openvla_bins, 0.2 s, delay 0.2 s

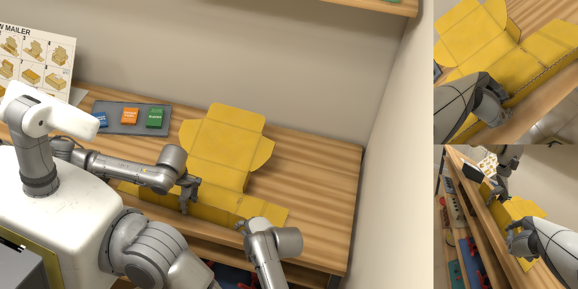R 97 293 1577, -12 62 78, -34 -76 55, 0, tips 27 85 102, 31 118 131, 5 44 69, -11 41 63. L -97 205 1704, -13 92 36, -38 29 -88, 4, tips 17 -40 131, 24 -59 132, 6 -61 130, -11 -62 129. Base. Camera 2111, 6 -74 -67

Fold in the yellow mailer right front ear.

129 128 128 127 130 128 0 128 128 128 128 128 128 128 128 128 128 128 128 128 128 128 128 128 128 41 128 131 129 128 126 129 128 128 128 128 128 128 128 128 128
